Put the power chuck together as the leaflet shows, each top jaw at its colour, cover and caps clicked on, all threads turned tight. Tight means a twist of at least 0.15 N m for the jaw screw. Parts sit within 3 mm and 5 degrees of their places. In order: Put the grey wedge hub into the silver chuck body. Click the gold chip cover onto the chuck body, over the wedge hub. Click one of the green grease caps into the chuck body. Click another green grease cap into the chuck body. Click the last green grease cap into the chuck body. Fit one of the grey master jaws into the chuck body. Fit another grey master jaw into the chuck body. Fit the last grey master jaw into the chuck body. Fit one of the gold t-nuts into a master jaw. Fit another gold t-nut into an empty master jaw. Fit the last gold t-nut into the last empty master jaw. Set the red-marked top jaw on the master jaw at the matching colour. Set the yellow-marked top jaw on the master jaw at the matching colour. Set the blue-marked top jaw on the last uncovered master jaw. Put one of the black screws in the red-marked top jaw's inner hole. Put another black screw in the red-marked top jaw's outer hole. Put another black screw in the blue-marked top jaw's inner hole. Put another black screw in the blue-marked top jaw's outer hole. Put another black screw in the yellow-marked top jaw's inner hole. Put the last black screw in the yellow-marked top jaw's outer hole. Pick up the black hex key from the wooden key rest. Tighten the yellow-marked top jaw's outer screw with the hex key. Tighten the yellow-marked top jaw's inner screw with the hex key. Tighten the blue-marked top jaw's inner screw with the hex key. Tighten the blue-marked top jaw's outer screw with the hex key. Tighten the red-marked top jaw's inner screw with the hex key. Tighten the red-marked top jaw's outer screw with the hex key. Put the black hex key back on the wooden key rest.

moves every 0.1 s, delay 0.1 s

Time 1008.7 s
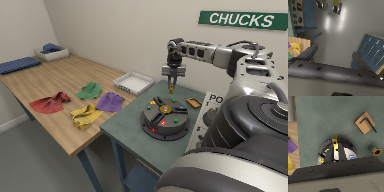C535 R534594402502600502599498490014e572534338 L410515238500600500440500420110e418480169 E447536

R448501505498466501500
R454509504499470501500e465497514 Le500500500
R471519502499480501500
R489523499500491501500
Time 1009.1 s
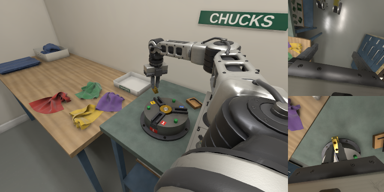C535 R513596404501600500593499536014e556533345 L410515238500600500440500420110e418480169 E447536

R501518493
R504507490
R503501493
hold
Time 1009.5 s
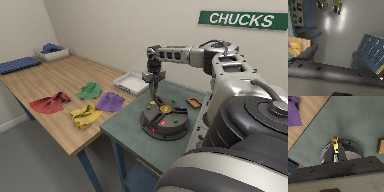C535 R513603401500600500592500540014e556534345 L410515238500600500440500420110e417480169 E447536

hold
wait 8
R501500499
hold
hold
